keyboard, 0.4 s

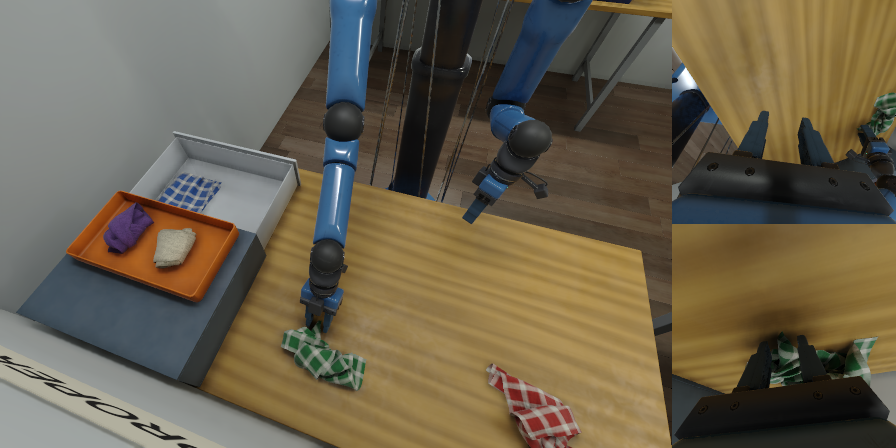R -80 861 245, -16 90 -41, 93 0 -36, 38. L 321 703 474, -24 96 -15, -62 -27 -74, 43. Base. Camera 885, -3 84 54, 100 4 0

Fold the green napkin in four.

R> d3 f9 s1 x5
